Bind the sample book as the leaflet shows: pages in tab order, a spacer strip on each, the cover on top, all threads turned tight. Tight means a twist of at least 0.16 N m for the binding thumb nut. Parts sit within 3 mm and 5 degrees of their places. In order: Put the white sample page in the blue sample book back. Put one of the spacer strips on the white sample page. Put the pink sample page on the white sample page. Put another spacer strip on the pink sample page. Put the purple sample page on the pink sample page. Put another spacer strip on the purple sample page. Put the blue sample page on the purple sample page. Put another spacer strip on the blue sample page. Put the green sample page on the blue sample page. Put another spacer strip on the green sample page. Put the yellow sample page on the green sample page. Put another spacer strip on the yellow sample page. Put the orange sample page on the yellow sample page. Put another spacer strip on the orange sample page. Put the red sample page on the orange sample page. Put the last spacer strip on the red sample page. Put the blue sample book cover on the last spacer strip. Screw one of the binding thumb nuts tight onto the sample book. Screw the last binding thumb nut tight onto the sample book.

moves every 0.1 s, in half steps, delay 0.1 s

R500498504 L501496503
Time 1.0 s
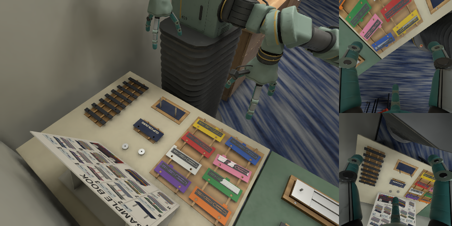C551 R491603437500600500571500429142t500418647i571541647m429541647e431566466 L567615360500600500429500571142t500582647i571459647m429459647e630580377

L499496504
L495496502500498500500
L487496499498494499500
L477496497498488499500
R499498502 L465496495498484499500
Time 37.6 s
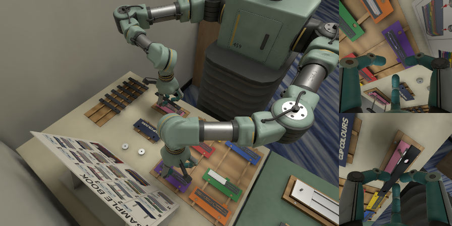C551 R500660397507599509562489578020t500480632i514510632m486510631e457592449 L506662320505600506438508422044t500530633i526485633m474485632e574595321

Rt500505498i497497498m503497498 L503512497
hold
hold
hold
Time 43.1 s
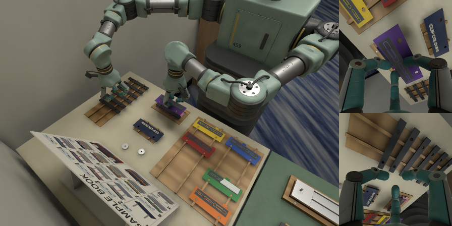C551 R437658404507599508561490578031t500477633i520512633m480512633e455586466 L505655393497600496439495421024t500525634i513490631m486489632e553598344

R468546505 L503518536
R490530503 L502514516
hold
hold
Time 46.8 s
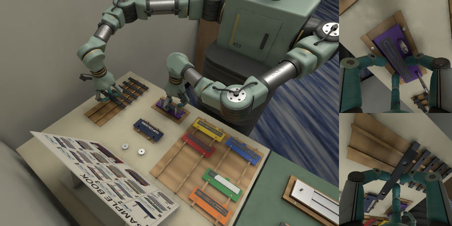C551 R434660404506599509561489579020t500480633i514510632m486510632e455586464 L505672401494600496439493421043t500530634i525485633m475486633e553610350

R608484489 L512418492506500491500
R612494489 L533426477506502491500
R612498489 L557446458505504493500
R613498487 L583468438504504495500
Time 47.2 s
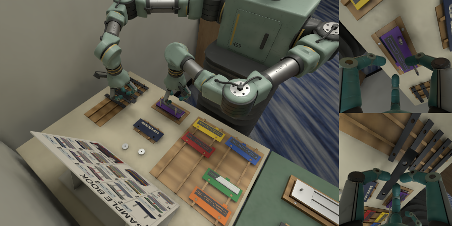C551 R454656402506599509561489579020t500480633i514510632m486510632e455585466 L507658399499600500438499422044t500530633i526485633m474485633e554601344

R613496487e500504478 L598484427503504497500e569506413
R615496487 L607494420503504497500
R612496489 L609500421
R611498490500502500500 L609500421501504496500
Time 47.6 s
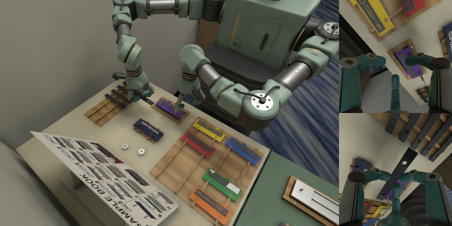C551 R471656400506599510561489579020t500480633i514510632m486510632e455586463 L522656389500600501436501423044t500530632i526485633m474485633e563601332

R610500490 L609500421501504496500
R605504490 L610500419501506496500
R594510490 L610500419
R569514493 L610500419503504497500
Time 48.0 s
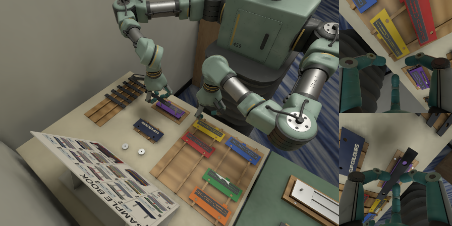C551 R490657399506599509561489578020t500480633i514510632m486510632e456588455 L540656375502600503434503425044t500530632i526485633m474485633e581601317

R545518496 L609500421503504497500
R522512500 L609502421501506496500
R511506500499500497500 L606506422501506496500
R504500501 L600518426
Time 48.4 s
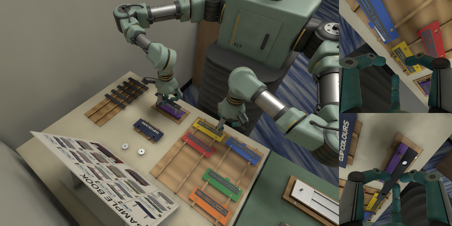C551 R499660397506599510561489578020t500480633i514510632m486510632e457592449 L559657361503600504432505427044t500530632i526485633m474485633e605600307

L590530435501502498500
L565540455501502498500
L538540474
L514528491
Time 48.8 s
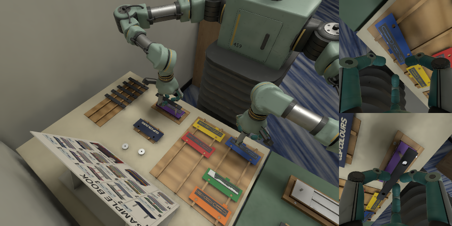C551 R500660397507599509561488578020t500480633i514510632m486510632e457592450 L575661349504600505431507428044t500530632i526485633m474485633e628600304

L505512498
hold
hold
hold
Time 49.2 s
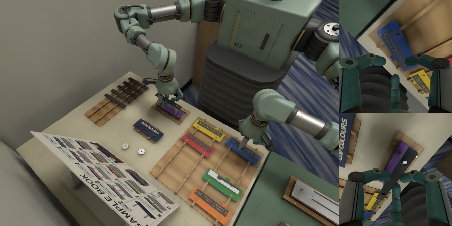C551 R499660397507599509561488578020t500480633i514510632m486510632e457592450 L577665347505600505431507428044t500530632i526485633m474485633e631601304

hold
hold
L499498502
L499498504
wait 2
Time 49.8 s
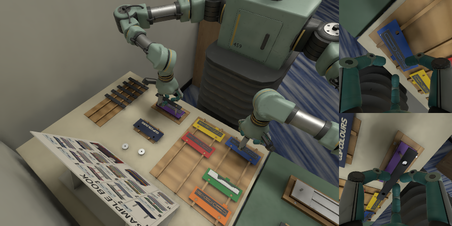C551 R499660397507599509561488578020t500480633i514510632m486510632e457592450 L577665348505600505431507428044t500530632i526485633m474485633e631601304

hold
R501500503497500503500 L501512503
R499502502493502506500 L499526502
R499504502491502505500 L499540502
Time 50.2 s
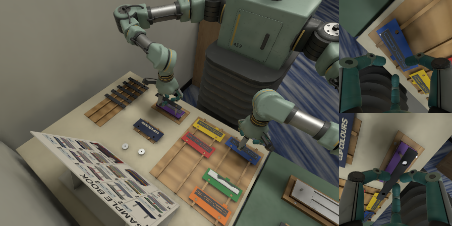C551 R499660397506599508562490578020t500480633i514510632m486510632e457592450 L577666348505600505431507428044t500530632i526485633m474485633e631602304

R501504503 L499542502
R501504503 L501540503
R502506501 L501532503t500495500i496502500m504502500
R502506501 Lt500487500i489506500m511506500
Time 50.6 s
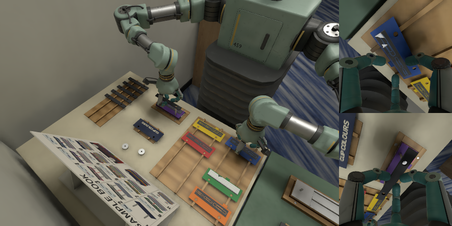C551 R499661397505600505562493578020t500480633i514510632m486510632e456593451 L577674348505600505431507428044t500530632i526485633m474485633e631606305

R502508501 L502508501
R501508503 Lt500499501i489506500m511506500
R501508503 Lt500502499i499502498m509507498
R502506501 Lt500500498i498504497m502504497
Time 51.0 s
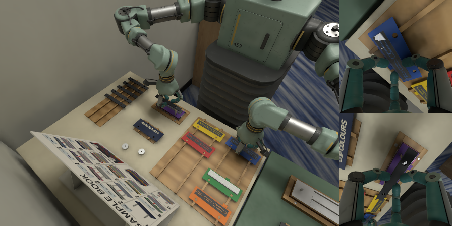C551 R499663398505600505562493578020t500480633i514510632m486510632e457594451 L577675348505600505431507428028t500524634i517487634m483487635e631607305

R500506500 Lt500497498i497504496m502504496
hold
R502502501 Lm502504497
hold
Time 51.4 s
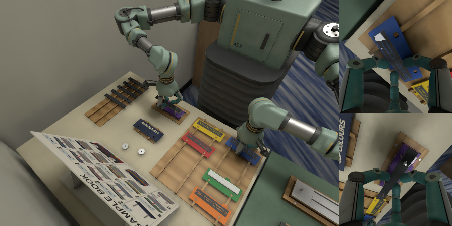C551 R499664397505600505562493578020t500480633i514510632m486510632e457595451 L577675348505600505431507428027t500525632i517488632m484488633e631608306

hold
hold
R502506501497500501500
R502516501 L502496501
R501530503 L502484501
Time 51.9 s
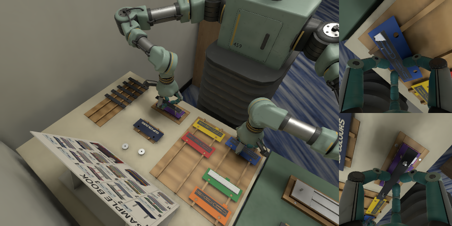C551 R499665397505600505562493578020t500480633i514510632m486510632e457596451 L577675348505600505431507428027t500525632i517488632m484488632e631608306

R501536503 L499464502
R502534501 L496436505
R501528503t500504498m502497499 L489414511
R501516503t500501499i499499499m501499499 L473410524
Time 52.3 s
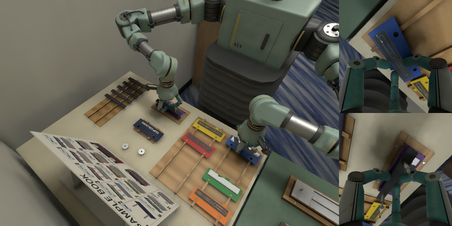C551 R499671397504600504562494578020t500480633i514510632m486510632e457599452 L576671348505600505431507428026t500525633i516489632m485489631e631605305

Rt500499500i501500500m499500500 L455420538497500501500
R500500500t500498500i502501500m498501500 L434442553497498501500
R500496500t500497500i503502500m497502500 L420462565497496503500
R500476500497500501500i503502500m497502500 L410482570497496503500
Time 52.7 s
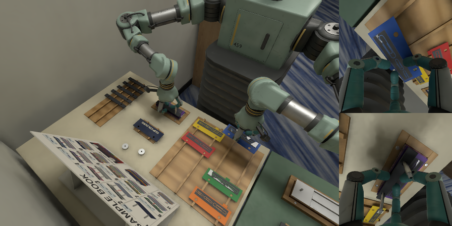C551 R499673397504600504562494578022t500478634i514510631m485510632e457601452 L570657353504600504431506428026t500525633i516489632m485489631e619598304

R501450503496500505500i503502500m497502500 L407492573496496505500
R499426504495500507500i503501501m497501501 L406496574496496505500
R493416506495500507500i503500501m498500501 L407498577
R466426510t500501499m498499501 L408498575496496505500
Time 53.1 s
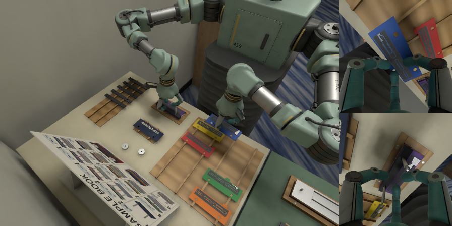C551 R499667397502600502562497578029t500476633i517512632m482512632e457597452 L553655365502600502433503426026t500525633i515489632m485489631e596599310

R434444519 L408498575496496505500
R401468527503500499500 L406498574496496505500
R382484531505500498500 L406498574496496505500
R373494533506500496500 L406496574496496505500
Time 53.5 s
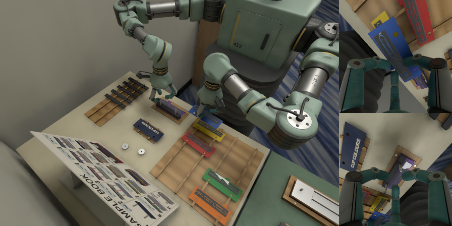C551 R489656400501600501563499578030t500477633i519512632m480511633e455589461 L536655378500600499434500425026t500525633i515489632m485489631e576600321

R371498533506500496500 L407496573498496506500
R371500533506500496500 L408496573498496506500
R371500533 L409498572496496505500e428502590
R370502534505500498500 L414502569496496505500
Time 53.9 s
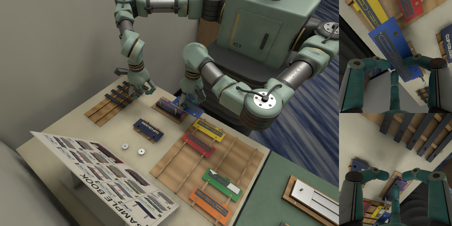C551 R466656405504600504562494578030t500477633i519512632m480511633e455586472 L519655391498600497436497423026t500525633i515489632m485489631e560598335

R373506533505500498500 L421508563
R382524531505500498500 L442514548499498504500
R402540525 L462520530
R435550517502498501500 L483514515
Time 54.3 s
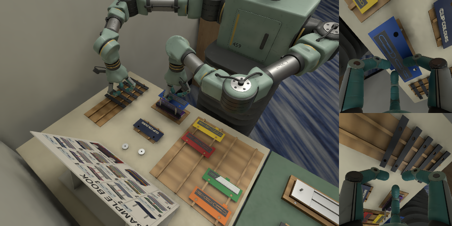C551 R444658411507599507562490578030t500477632i519512632m480511633e455586474 L505656402497600495438494422026t500525633i515489631m485489631e550599349

R467546508502498501500
R490532503 L501500503499500502500
L504498501
L504498501499500502500
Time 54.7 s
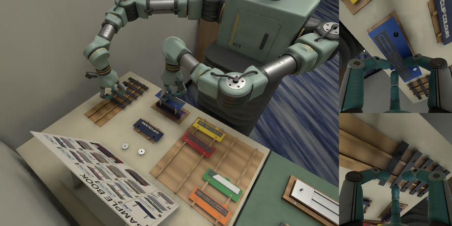C551 R435666413507599509562488578030t500477632i519512632m480511633e455589472 L502658403496600495438494422026t500525633i515489631m485489631e549600352

hold
R502496501
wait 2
L505496498
hold
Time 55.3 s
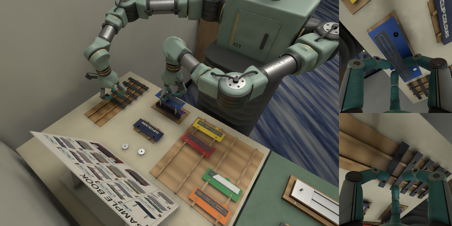C551 R434667413507599509562489578030t500477632i519512632m480511633e455590472 L502658404495600495438493422026t500525633i515489631m485489631e549600352

hold
hold
hold
R503510499 L502500501
R501526496500498500500e501510487 L502502501498500499500
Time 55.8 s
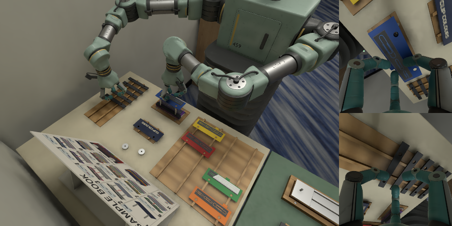C551 R434667413507599509562489578030t500477632i519512632m480511633e455590472 L502658403495600495438493422026t500525633i515489631m485489631e549600352

R501540496e500516478
R501544498 L502502501
R503538499500498500500 L503502499
R504532501t500504500i497498500m504498500 L504506500
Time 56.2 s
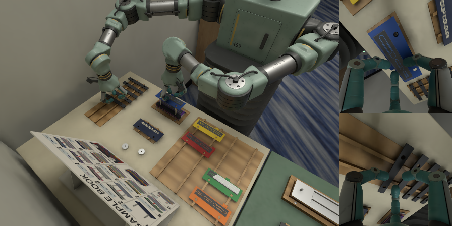C551 R434673413507599509561489579030t500477632i519512632m480511633e455592470 L502659403496600494438493422026t500525633i515489631m485489631e549600352

R504518500t500512500i490494500m510494500 L504508500
Rt500512500i490494500m510494500 L504508501
Rt500500498i500499499m500499499 L502508501
Rt500500496i500497496m501497496 L500508500
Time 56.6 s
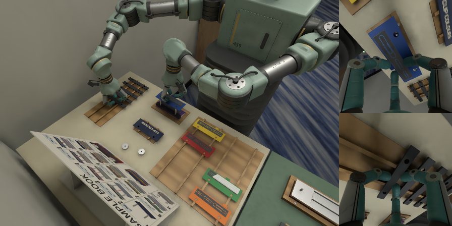C551 R434677412507599509560489579020t500482635i514511634m486511634e456594469 L502661403496600494438493422026t500525633i515489631m485489631e549601352

R503506503 L500506500
Rt500505498i496496498m504496498 L502506501
Ri497497499m503496499
hold
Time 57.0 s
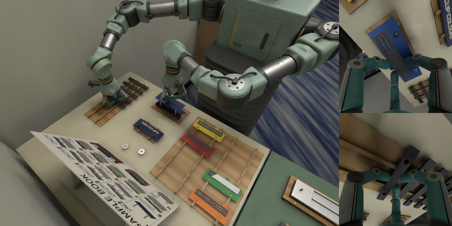C551 R434677413507599509560489579021t500480631i514510630m486510631e456594469 L502662403496600494438493422026t500525633i515489631m485489631e549602353

L503498499
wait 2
L502508501499500502500
L502518501
L504530501
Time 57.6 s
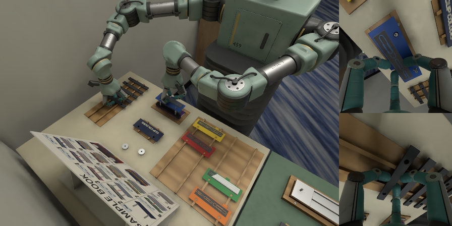C551 R434677412507599509560489579020t500481632i514510631m486510631e456594469 L502663403496600494438492422026t500525633i515489631m485489631e549603353

R504498501 L503534499499500502500
R504488501 L503534499
R504472501 L503530499
R506448500 Lt500498498i501501499m498501499
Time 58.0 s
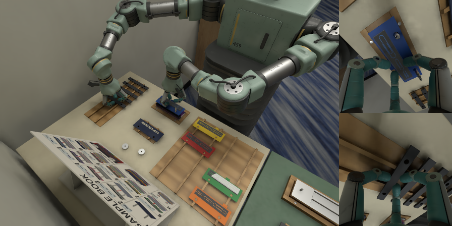C551 R434677413507599509560489579020t500480632i514510631m486510631e456594469 L502669403495600493438492422026t500525633i515489631m485489631e550607353

R509426499 Lt500502500i507498501m493498501
R523414496 Lt500504500i510496501m489496501
R538416491 L504494501t500505501i510496502m490496502
R559430487 L504474501503500497500t500503500i506497501m494497501
